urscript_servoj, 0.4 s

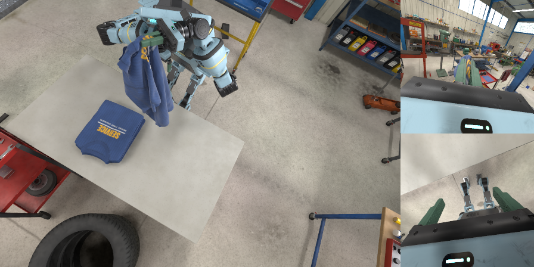R joints 130 2 -65 110 -69 109 -65, 297 37 1103, 0 0 -100, 0 -100 0, 110. L joints 150 39 -54 88 -116 64 35, 550 193 1544, 92 -38 8, -38 -92 1, 7. Torso joints 387. Base. Camera 908 580 2043, -39 -11 -91, -57 80 15
servoj([2.2755, 0.0313, -1.1263, 1.9219, -1.2010, 1.9059, -1.1400]) # right
rq_move(0) # right
servoj([2.6145, 0.6725, -0.9435, 1.5374, -2.0305, 1.1232, 0.6074]) # left
rq_move(238) # left
set_torso([0.387])
set_base([0.000, 0.000, 0.0000])

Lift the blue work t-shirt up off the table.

rq_move(237) # left
